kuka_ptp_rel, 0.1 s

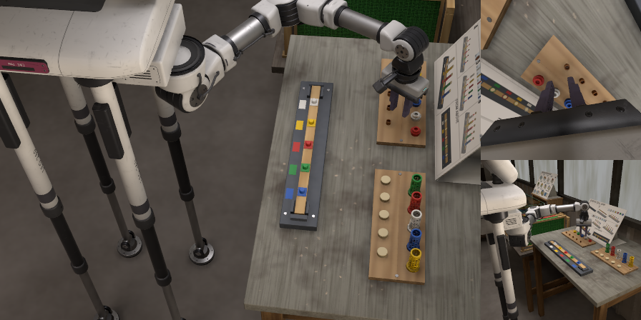R joints -59 94 83 92 86 98 89, 769 121 951, -1 0 -100, -84 54 1, 27. Torso joints 619. Base. Camera 683 -1177 2352, -16 60 -78, 98 17 -7

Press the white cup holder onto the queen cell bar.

PTP_REL {A1 0.63, A2 -0.21, A3 0.04, A4 -2.13, A5 0.41, A6 -0.28, A7 9.86}
